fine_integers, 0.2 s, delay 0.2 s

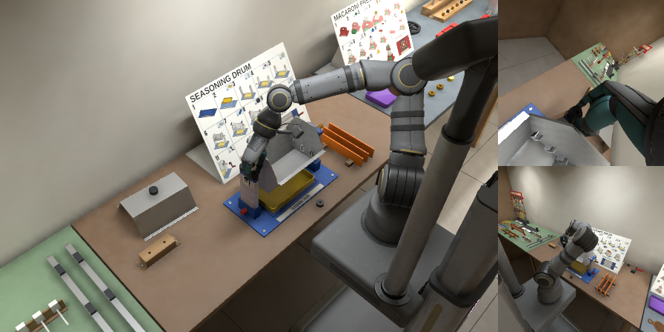R 378 200 188, 1 -1 -100, -4 100 -1, 8, tips 11 24 104, 14 54 105, 6 36 56. Base. Camera -241 804 1116, 50 -48 -72, -69 -72 -1
37765,20027,18841,-572,31341,-117,842,1099,2418,10416,1389,5419,10542,564,3622,5594,0,0,0

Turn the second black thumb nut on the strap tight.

37723,20062,18843,14391,27865,9,0,1520,3799,10019,1506,4228,10182,564,3675,5386,0,-2,0
